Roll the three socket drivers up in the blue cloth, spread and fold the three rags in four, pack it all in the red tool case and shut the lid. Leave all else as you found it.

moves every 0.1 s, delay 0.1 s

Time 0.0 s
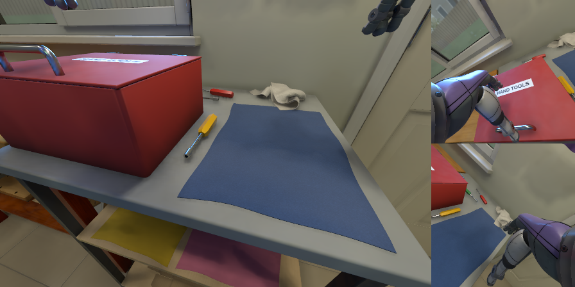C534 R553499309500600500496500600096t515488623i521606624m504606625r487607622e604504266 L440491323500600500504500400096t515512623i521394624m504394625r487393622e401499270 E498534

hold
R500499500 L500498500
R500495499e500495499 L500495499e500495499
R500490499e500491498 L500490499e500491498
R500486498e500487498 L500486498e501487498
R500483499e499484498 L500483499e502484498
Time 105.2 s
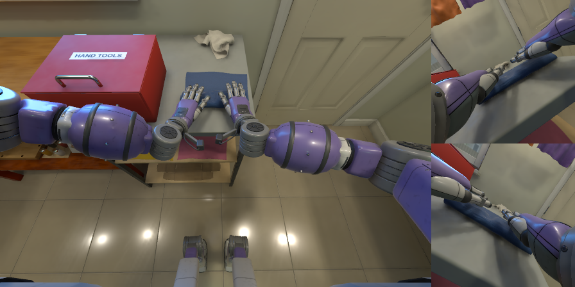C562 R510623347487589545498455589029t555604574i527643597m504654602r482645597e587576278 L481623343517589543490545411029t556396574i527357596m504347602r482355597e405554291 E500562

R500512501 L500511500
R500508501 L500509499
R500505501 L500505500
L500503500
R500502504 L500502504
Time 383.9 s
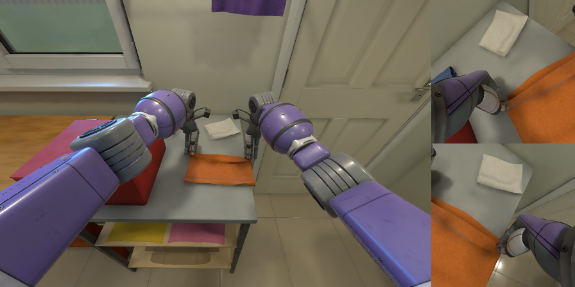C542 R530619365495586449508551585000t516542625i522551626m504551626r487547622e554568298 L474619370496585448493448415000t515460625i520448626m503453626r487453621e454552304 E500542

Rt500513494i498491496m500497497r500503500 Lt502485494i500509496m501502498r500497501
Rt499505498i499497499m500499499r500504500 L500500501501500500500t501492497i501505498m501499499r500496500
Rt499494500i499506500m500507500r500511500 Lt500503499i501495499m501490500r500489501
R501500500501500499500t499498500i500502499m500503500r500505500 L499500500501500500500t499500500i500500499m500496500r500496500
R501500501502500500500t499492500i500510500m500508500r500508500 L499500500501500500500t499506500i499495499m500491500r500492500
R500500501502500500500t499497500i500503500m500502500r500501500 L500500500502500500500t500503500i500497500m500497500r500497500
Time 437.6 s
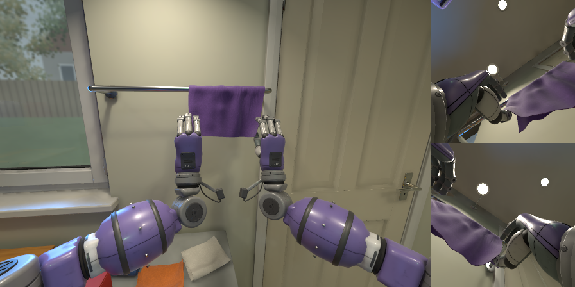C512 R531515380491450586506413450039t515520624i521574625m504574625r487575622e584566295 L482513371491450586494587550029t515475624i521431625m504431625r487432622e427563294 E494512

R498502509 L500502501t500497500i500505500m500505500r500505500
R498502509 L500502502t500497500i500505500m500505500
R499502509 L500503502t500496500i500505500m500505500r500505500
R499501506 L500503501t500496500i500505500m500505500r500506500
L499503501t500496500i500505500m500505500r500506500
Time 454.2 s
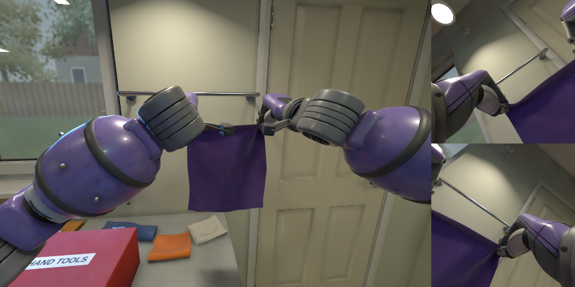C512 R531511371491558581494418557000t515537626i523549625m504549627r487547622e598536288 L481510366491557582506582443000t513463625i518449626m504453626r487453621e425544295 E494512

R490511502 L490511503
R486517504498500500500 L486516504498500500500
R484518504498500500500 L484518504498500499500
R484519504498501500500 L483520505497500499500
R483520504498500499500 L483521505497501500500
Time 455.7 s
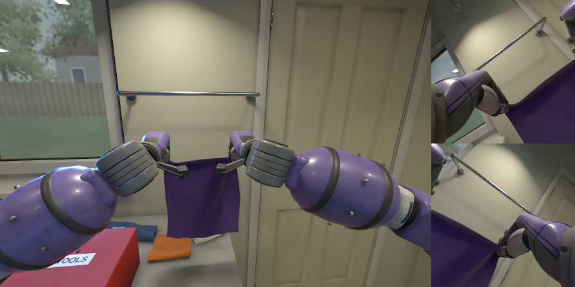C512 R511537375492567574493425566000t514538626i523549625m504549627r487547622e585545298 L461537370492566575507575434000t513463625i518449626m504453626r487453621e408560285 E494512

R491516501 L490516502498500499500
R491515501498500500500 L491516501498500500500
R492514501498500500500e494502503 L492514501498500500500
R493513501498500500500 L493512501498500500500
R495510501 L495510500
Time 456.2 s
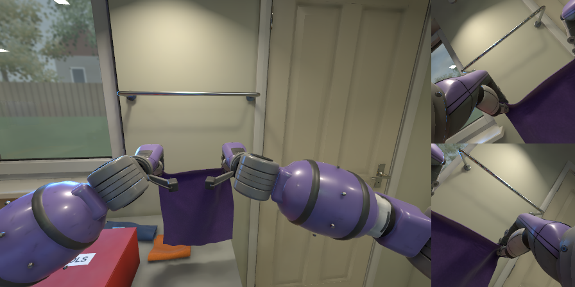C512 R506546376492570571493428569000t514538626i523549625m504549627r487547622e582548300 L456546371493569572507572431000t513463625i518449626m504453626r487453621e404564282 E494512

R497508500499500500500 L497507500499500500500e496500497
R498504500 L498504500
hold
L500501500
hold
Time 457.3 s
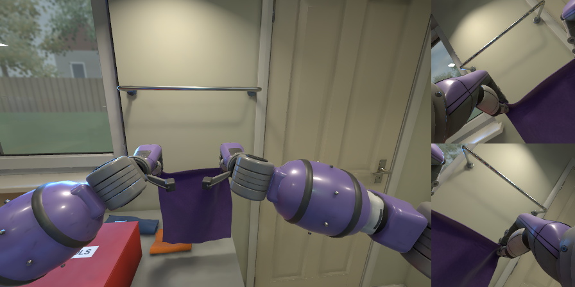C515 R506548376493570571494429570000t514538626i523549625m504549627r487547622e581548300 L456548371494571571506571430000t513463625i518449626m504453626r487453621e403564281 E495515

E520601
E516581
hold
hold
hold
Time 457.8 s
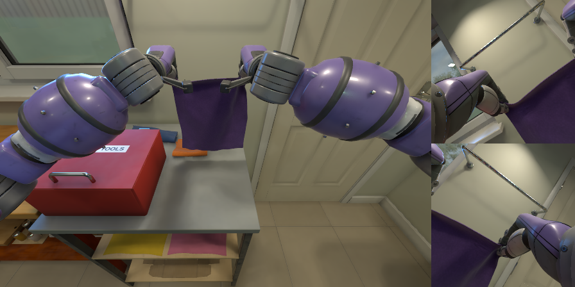C541 R518539376499570571500429570000t514538626i523549625m504549627r487547622e587540294 L468539376500571571500571429000t513463625i518449626m504453626r487453621e408555290 E500540

hold
hold
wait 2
R500509499 L500508499
R500517498 L500517498
R500523497 L500523497
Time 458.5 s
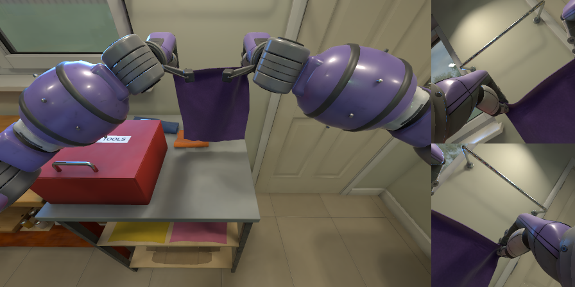C542 R519540376499570571500429570000t514538626i523549625m504549627r487547622e587540294 L468540376500570571500571430000t513463625i518449626m504453626r487453621e408555291 E500542

R500522495 L500523496
R500520492 L500519493
R500516490e504505496 L500516490
R500514486 L500514486
R501513484 L500513483
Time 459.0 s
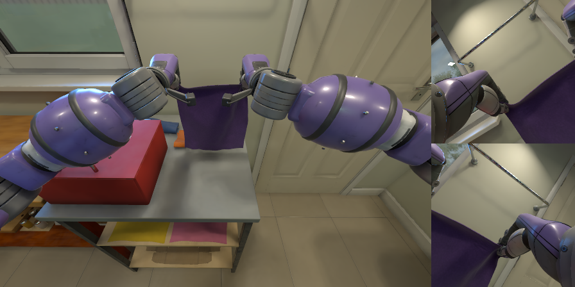C542 R519551373499570571500429570000t514538626i523549625m504549627r487547622e589546292 L468551373500570571500571430000t513463625i518449626m504453626r487453621e406562287 E500542

R500514482 L500514482e492506492
R500514482 L500515482e492505491
R500515482 L500516483
R500516483 L500516483
R500519484 L500518483
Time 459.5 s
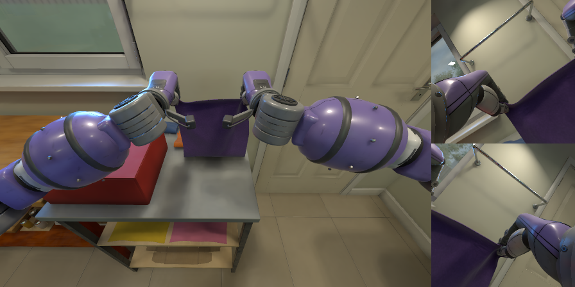C542 R519558364499570571500429570000t514538626i523549625m504549627r487547622e592550289 L469558364500570571500571430000t513463625i518449626m504453626r487453621e403565282 E500542

R500518484 L500518484
R500519483 L500519484
R500519483e503508495 L500519483
R500520483e503507495 L500519483
R500520483 L500520482
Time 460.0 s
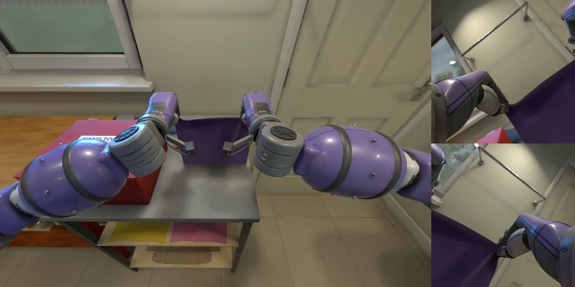C542 R519568355499570571500429570000t514538626i523549625m504549627r487547622e593555286 L468568355500570571500571430000t513463625i518449626m504453626r487453621e400571276 E500542

R500520482 L500521482
R501521482 L500521482e495508488
R500521482 L500521483501500500500e496507488
R500521483 L500520483e496508487
R500520483501500500500 L500520483e497509487
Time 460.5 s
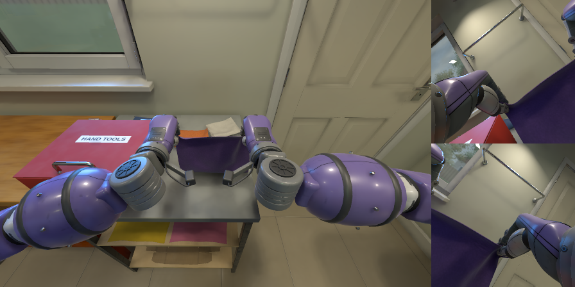C542 R519578346499570571500429570000t514538626i523549625m504549627r487547622e595561282 L469578346500570571500571430000t513463625i518449626m504453626r487453621e397575270 E500542

R500520483 L500520483e498508487
R500518483 L500519483e498508487
R500518483 L500518483e498507487
R500519483 L500519484501500500500e498508488
R500517484501500500500 L500517484e499507488
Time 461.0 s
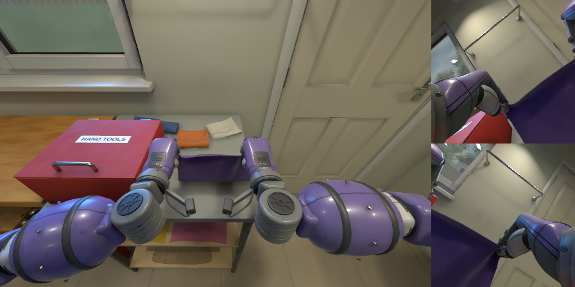C542 R519588337499570572500428570000t514538626i523549625m504549627r487547622e595567278 L469588337500570572500572430000t513463625i518449626m504453626r487453621e396580263 E500542

R500518484 L500518484501500500500e499507487
R500516484502500500500 L500516484502500500500e499506487
R500517484502500500500 L500518484
R500517484502500500500 L500517484502500500500
R500517484502500500500 L500517483502500500500
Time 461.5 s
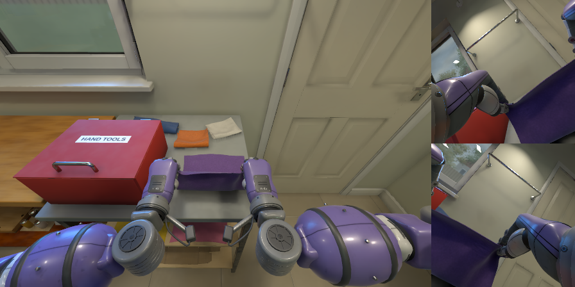C542 R519597328499568574500426568000t514538626i523549625m504549627r487547622e595573274 L469597328500568574500574432000t513463625i518449626m504453626r487453621e395583256 E500542

R500517483503500500500 L500516483503500500500
R500516484503500500500e497509494 L501516484503500500500
R500516484503500500500 L501517485503500500500
R500516485503500499500 L500517485503500500500
R500517484504500500500 L500516484504500500500
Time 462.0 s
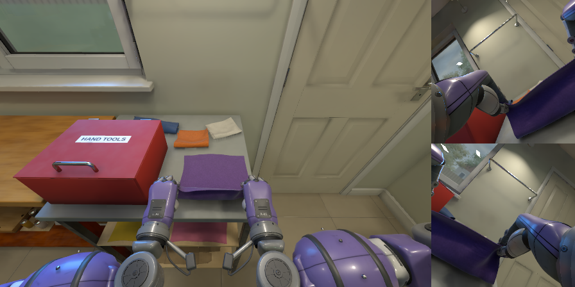C542 R519605320499564577500423564000t514538626i523549625m504549627r487547622e594579270 L469606320500564577500577436000t513463625i518449626m504453626r487453621e395587249 E500542

R500516484504500500500 L500516483504500500500e502505491
R500516483504500500500 L500516484504500500500e502505492
R500517483505500500500 L500517484505500500500e504506491
R500519482507500500500 L500519482507500500500e505508489
R500517484507500500500e495516481 L500517483507500500500e506507491
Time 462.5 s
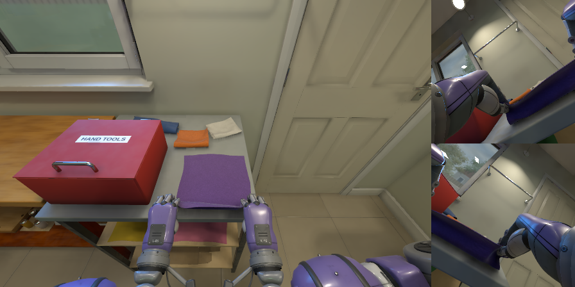C542 R519614311499558582500418558000t514538626i523549625m504549627r487547622e592585264 L469614311500558582500582442000t513463625i518449626m504453626r487453621e396590243 E500542

R500514486506500500500e497516478 L500515486506500500500
R501508492504500500500e499509486 L500508493504500500500
Re499503495 L500503498
hold
L500500500
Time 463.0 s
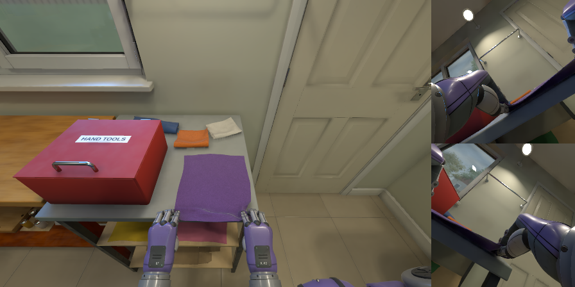C542 R519619306499550587500413550000t514538626i523549625m504549627r487547622e590591257 L469619306500550587500587450000t513463625i518449626m504453626r487453621e398592240 E500542

hold
hold
R500501499 L500500500
R500504496503500500500 L499504497503499500500
R501507492506500500500e496508490 L499507494506499500500
R501509490508500500500e495510486 L499509492508500500500
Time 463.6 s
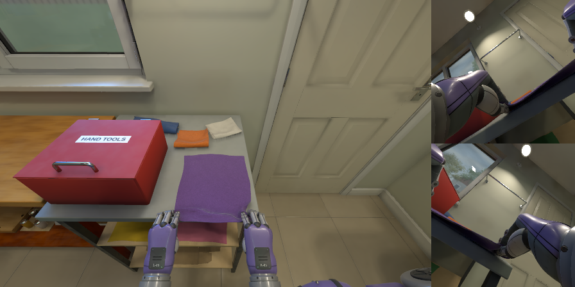C542 R519620305499547588500412547000t514538626i523549625m504549627r487547622e590591257 L469621305500547588501588453000t513463625i518449626m504453626r487453621e398593240 E500542

R500509490508500500500e494510487 L500509491507500500500
R500507491506500500500e495508489 L500508492506500500500
R500505493504500500500i497491496m500492496e497506490 L500505495504500500500m501506496
Rt502516494i498497498m500499497r500505500e499504491 Lt504485494i502507497m500499498r500495501
R500500500t501499498i499510501m500511500r500513500 L500501500501500501500t503501498i502493500m500489500r500489501
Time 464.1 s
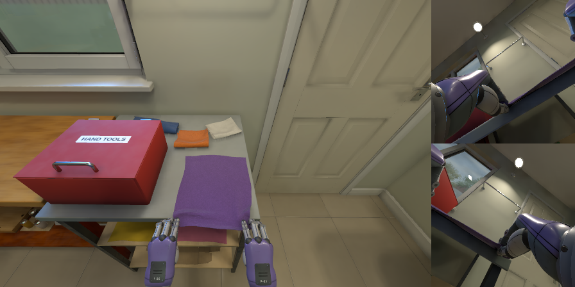C542 R519624301499538593500407538000t514538626i522549625m503549626r487547622e588596251 L468623302500538593501593462000t513463625i518449626m504453626r487453621e401595238 E500542

Rt501488499i500518501m501515500r499521500 Lt502512499i502486499m500481500r499480501
Rt501485499i499518500m501519500r500517500 L500501501500500500500t501515500i501484500r500485500
Ri499515499m500512499r501511500 Li501486500m500488500r501492499
Rt500494500i499506499 Lt500505500i500493500r501495499
Ri500501500 Li500498500
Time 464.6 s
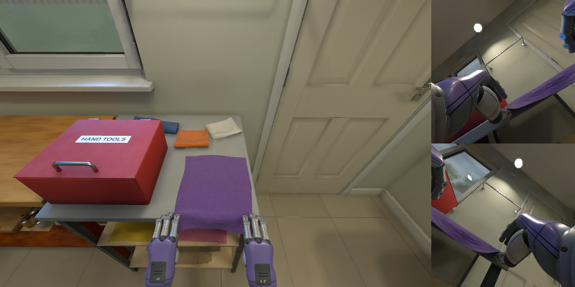C542 R519623301499538593500407538029t515525624i521569626m504569625r487569622e588596249 L468624302500537593500593463029t515476624i521431625m504432626r487434621e402596238 E500542

Ri500499500
Rt500501500
hold
R500500501e501501495 L500499500
R500499501e501502493 L500498501
R501499501e501501495
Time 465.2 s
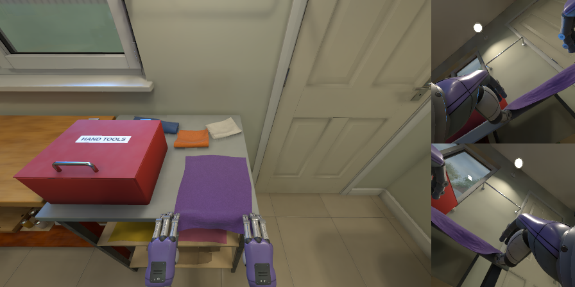C542 R519623301499538593500407538030t515524624i521569625m504570625r488570622e588596249 L469623302500537593500593463030t515476624i521431626m504431626r488431621e402596238 E500542

R501499501 L500499501
R501499502 L500499502
R500498502 L500499502
L500498501
R501499501 L500498501
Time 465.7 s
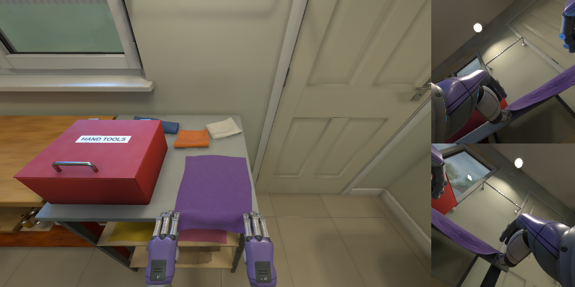C542 R520623302499538593500407538030t515524624i521569625m504570625r488570622e589596248 L469623303500537593500593463030t515476624i521431626m504431626r488431621e401595239 E500542

R502499501 L500499502
R502499502 L500499502
R501499501
hold
hold
hold
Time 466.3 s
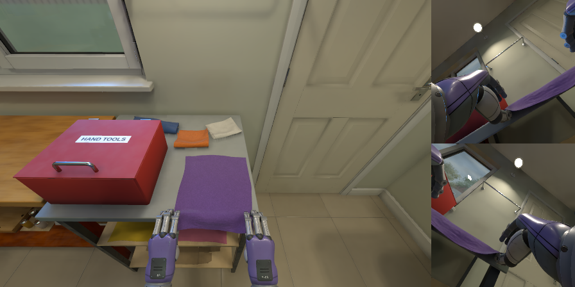C542 R520622302499538593500407538030t515524624i521569625m504570625r488570622e589596248 L469622303500537593500593463030t515476624i521431626m504431626r488431621e401595239 E500542

Rt500501500i500499500r500496500 Lt500499500i500501500m500501500r500504500
R500501499t500505499i500497499m500499500r500494500 L500501499t500495499i500504499m500502499r500506500
Rt500502500i500498500m500498500r500497500 Lt500498501i500503500m500503500r500501500
R500502499t500504500i500496500m500496500r500495500 L500502498t500497501i500505500m500505500r500504500
R500502499m500496500 Lt500497500
Rt500503500i500496500m500496500r500494500 L500502499t500495500i500505500m500505500r500504500
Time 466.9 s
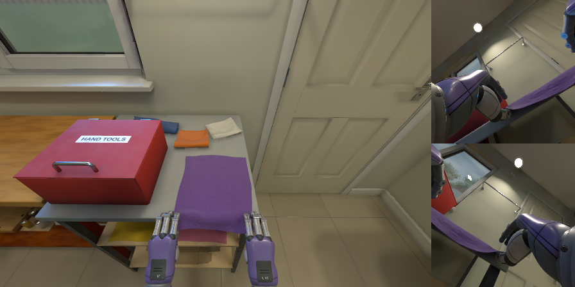C542 R520623302499538593500407538023t515528624i521566625m504567625r488564622e589596248 L468623303500537593500593463023t515473625i521435625m504435625r488435621e401595239 E500542

R500501498t500504500i500496500m500496500r500494499 L500501499t500495500i500505500m500505500r500504500
Ri500496500m500496500r500494499 L500502499t500496500i500505500m500505500r500504500
R500501499t500503500i500495500m500496500r500494500 L500501499t500495500i500505500m500505500r500504500
R500502499t500504500i500495500m500495500 L500501499t500495500i500505500m500506500r500504500
Rt500504500i500495500m500495500r500495500 L500501499t500495500i500505500m500506500r500504500
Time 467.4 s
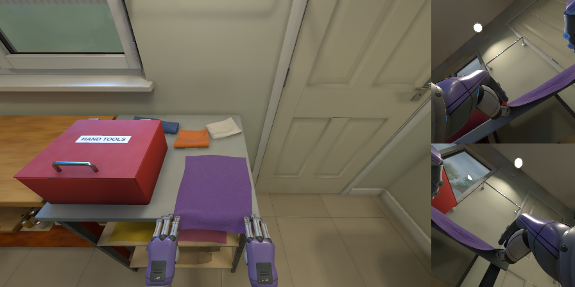C542 R520623301499538593500407538012t515533624i521559625m504561625r488555622e589596247 L469623302500537593500593463009t515466625i521442626m504442626r488442621e402596238 E500542

R500502499t500504500i500495500m500495500r500495500 L500502499t500495500i500506500m500506500r500504500
Rt500504500i500495500m500495500r500495500 Lt500495500i500506500m500506500r500505500
Rt500504500i500495500m500495500r500495500 Lt500495500i500506499m500506500r500505500
Rt500504500i500495499m500495500 Lt500493499i500506498r500505500
Rt500505500i500494499m500495500 Lt500492499m500503499r500505500
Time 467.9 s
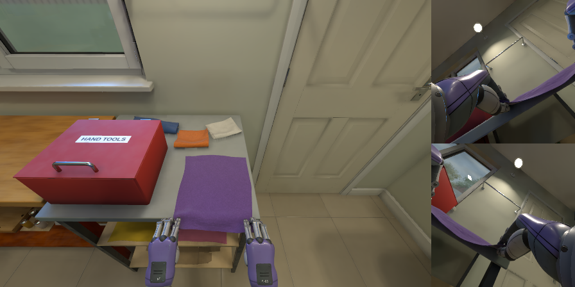C542 R520624301499538593500407538000t515538624i521553626m504553625r488548622e589596247 L469624302500537593500593463000t515462625i521448626m504451626r488449622e402596238 E500542

Rt500506500m500495500 Lt500492497m500503498
Rt500507500m500496500 Lt501486495i498509497m501505497
Rt500508497i499494498m500498499 Lt502479492i498514495m501507497
Rt501517494i499489496m501495497 Lt502478491i498514494m501507496
R500499500t502523490i498485494m501493496
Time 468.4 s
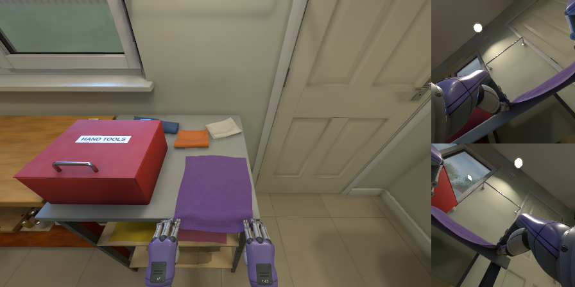C542 R520624301499538593500407538000t515539626i521552626m504549626r488547622e589596247 L469624302500537593500593463000t515460625i522449626m504453626r488453622e402596238 E500542

R500494502498500500500t502524491 L500495502498500500500
R500488505496500500500 L500488505495500500500m501506497
R500483509494500500500 L500482508493500500500
R501480511492500500500 L501480510492500500500
R501478513490501500500i501485494 L500478514491500500500
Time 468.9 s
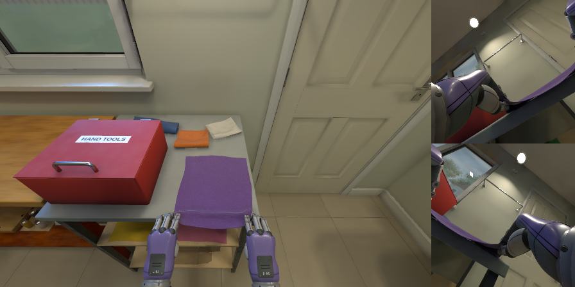C542 R520619304499544590500410544000t514540625i519552626m504549626r488547622e591594248 L469619304500544590500590456000t515459625i521448626m504453626r488453622e399594239 E500542

R501477515489500500500e510487511 L501477516490500500500
R501476518489500500500 L501476518488500500500
R502476519488500500500 L501476519488500500500
R501479518489500500500 L500479518489500500500e496491517
R501483515491500500500 L501483515491500500500
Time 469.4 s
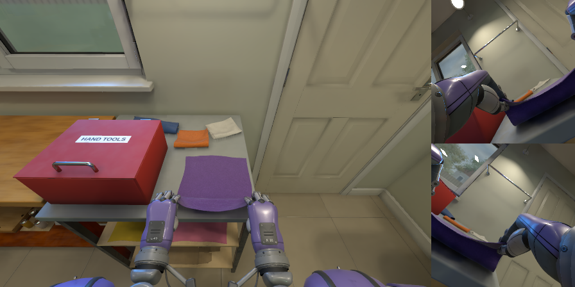C542 R521607312500562579500421562000t515541625i523551626m504549626r488547622e596588253 L469607313499561579500579439000t515459625i521448626m504453626r488453622e395589243 E500542

R500490509494500500500 L501490509494500500500
R500496503 L500496503
hold
hold
hold
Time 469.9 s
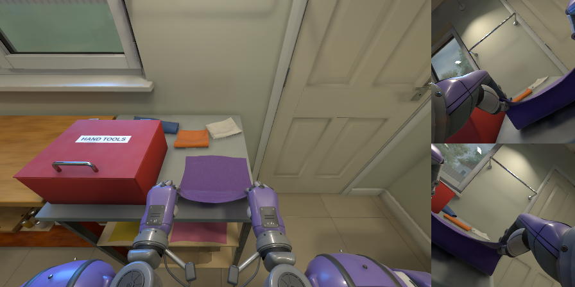C542 R521604315500567574500426567000t515541625i523551626m504549626r488547622e597585256 L469604316499567574500574433000t515459625i521448626m504453626r488453622e395587248 E500542

R500496507496500500500 L500496507496500500500
R501491513492500500500 L500491514492501500500
R501488519489501500500 L500487520488501500500
R501488522486501500500e499486522 L500487523486500500500
R500488524484500500500 L501488524485500500500
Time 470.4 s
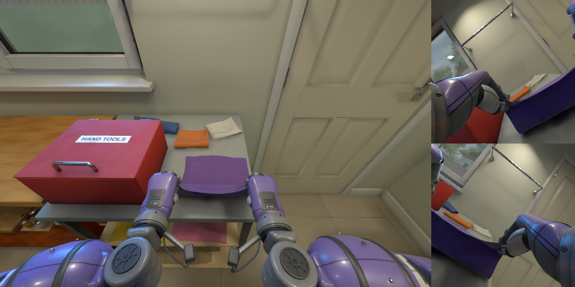C542 R521601320500576565500435576000t515541625i523551626m504549626r488547622e597583260 L469601322500576565500565424000t515459625i521448626m504453626r488453622e395585252 E500542

R501489524484500500500 L501489525484501500500
R501493523484501500500 L500492525483501500500e504484529
R501495523483501500500 L500494524483501500500
R501498522483501500500 L500498523483501500500
R501501521484500500500 L500501521484501500500
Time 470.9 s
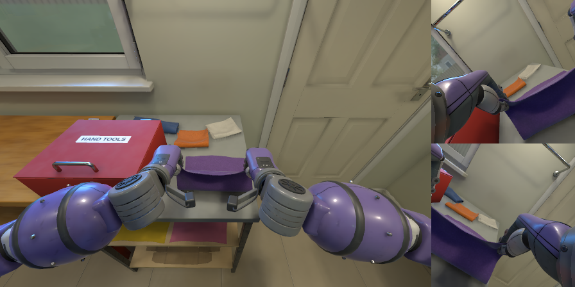C542 R522597332501591541501459591000t515541625i523551626m504550626r488547622e595576271 L469597334500591541499541409000t515459625i521448626m504452626r488453622e397579266 E500542

R501504520484501500500 L500504521484501500500
R501506521483501501500e491489517 L500506521483501500500
R501508520483501501500 L500508521483500500500
R501509520484500501500 L500510520484500501500
R501510518484500500500 L500511519484501501500
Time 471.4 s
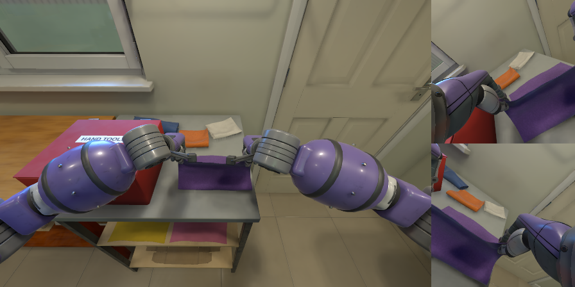C542 R522601341500599512503488599000t515541625i523551626m504550626r488547622e591570280 L469600344500599512498512401000t515458625i521447626m504452626r488453622e403574277 E500542

R501511518484500500500 L500511519484501500500
R501512518484500500500 L500512519484500500500
R501513519484500501500 L500513519484500501500
R501515519484500501500 L501515519484500501500
R500517519483500500500 L501517520483500501500
